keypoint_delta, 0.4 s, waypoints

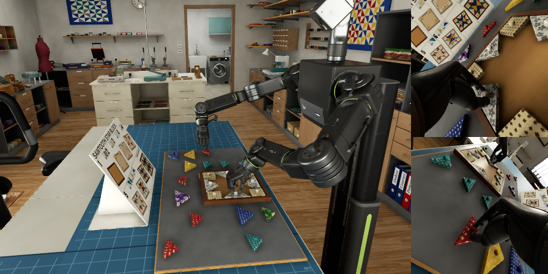R -7 551 1381, 0 100 0, 10 0 -100, 4, tips 13 26 105, 14 48 106, 5 37 55, -8 34 50, -18 33 45. L 102 559 960, -1 100 0, 99 1 -10, 6, tips 12 -23 105, 13 -48 106, 5 -37 54, -8 -35 49, -18 -35 44. Base. Camera 597, -1 33 94, 100 2 0

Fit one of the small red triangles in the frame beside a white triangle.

R525469458501500495497500504t501510497i501490496m500501499r499501499l500501499 L498484498509500499492499500t500507500i499490499m500500502r500500502l501501500 B500500500
